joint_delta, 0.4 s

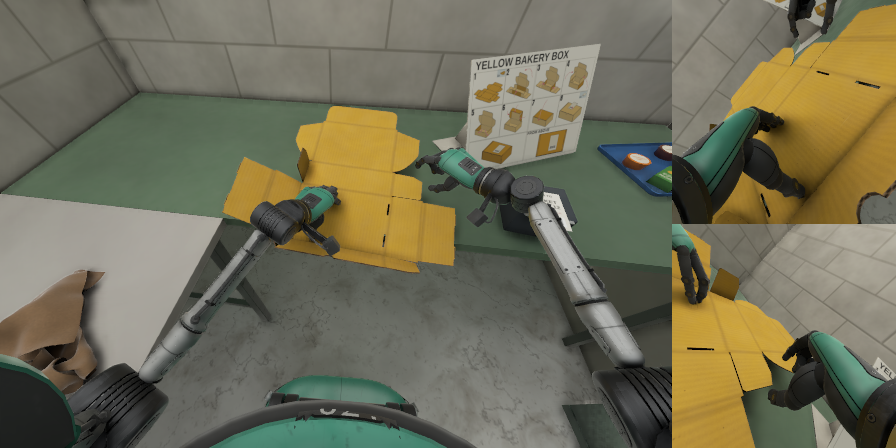R joints 25 32 -14 86 88 -38 -63, 622 -189 81, 53 34 -78, 52 59 62, 34, tips 15 13 125, 15 80 125, 6 44 75, -10 40 66, -22 39 60. L joints 13 18 -28 112 8 -55 6, 516 64 21, 31 -3 -95, -84 45 -29, 96, tips 13 12 123, 21 -104 125, 4 -108 125, -13 -107 121, -28 -104 102. Torso joints 258. Base. Head 4 46. Camera 125 6 504, 61 5 -79, 7 -100 -1

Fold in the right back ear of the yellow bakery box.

R509448494437524515415500t500500500i500500500m501500500r500500500l500500500 L477504500501478544504500t513501500i500498500m500506501r500500500l500500500 B500500500 E499500
